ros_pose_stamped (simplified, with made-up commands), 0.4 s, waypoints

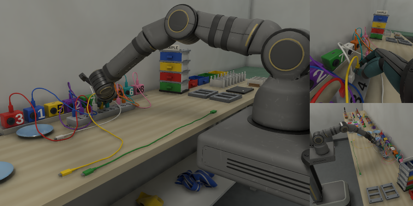R 704 -8 45, 66 -4 -75, 5 -99 10, 3, tips 14 28 104, 13 51 106, 6 38 53. Base. Camera -90 646 326, 61 -75 -26, -77 -63 0
pose: {position: {x: 0.7043, y: -0.0075, z: 0.0453}, orientation: {x: 0.934, y: 0.040, z: 0.353, w: 0.037}}
gripper: {position: 0.0033}
thumb: {thumb_x: 0.0145, thumb_y: 0.0284, thumb_z: 0.1039}
index: {index_x: 0.0130, index_y: 0.0505, index_z: 0.1055}
middle: {middle_x: 0.0055, middle_y: 0.0381, middle_z: 0.0530}
base: {forward: 0.0000, left: 0.0000, turn_left: 0.000}

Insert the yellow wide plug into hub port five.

pose: {position: {x: 0.7027, y: -0.0077, z: 0.0385}, orientation: {x: 0.935, y: 0.041, z: 0.350, w: 0.040}}
gripper: {position: 0.0000}
thumb: {thumb_x: 0.0122, thumb_y: 0.0505, thumb_z: 0.0944}
index: {index_x: 0.0180, index_y: 0.0255, index_z: 0.0935}
middle: {middle_x: 0.0055, middle_y: 0.0381, middle_z: 0.0529}
base: {forward: 0.0001, left: -0.0001, turn_left: 0.000}
